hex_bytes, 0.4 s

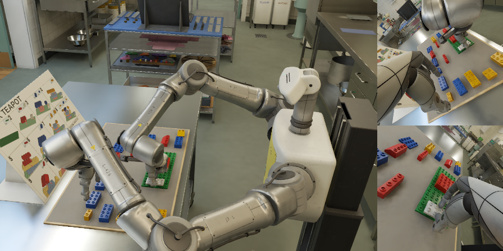R -92 823 1025, 2 100 2, 16 -2 99, 6, tips 17 35 122, 19 65 124, 7 49 68, -11 47 60. L -259 696 827, 0 100 0, -11 0 -99, 45, tips 12 -9 134, 16 -92 136, 7 -47 80, -11 -44 71. Base. Camera 1702, 2 50 87, 100 -3 0

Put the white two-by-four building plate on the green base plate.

7FD7FD83E800800800FFF800800800800800800800800800800800800800800800800800800917800800800800800800800800800800800800800800800
